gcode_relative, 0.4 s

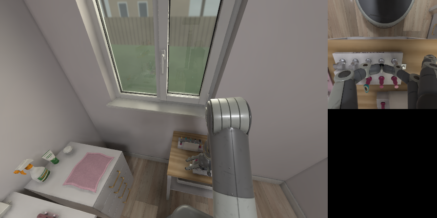R 460 47 50, 0 0 -100, -11 99 0, 4, tips 0 -16 158, 30 115 165, 0 11 160, -30 115 164. Base. Camera 21 187 890, 74 28 -62, 35 -94 0

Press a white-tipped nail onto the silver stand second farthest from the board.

G91 G1 X0.1 Y0.0 Z3.1 A0.0 B0.0 C0.0 S0.0
M100 (thumb) 0.0 1.0 -0.5
M100 (index) 0.0 -2.1 2.0
M100 (ring) 0.0 -2.2 1.5
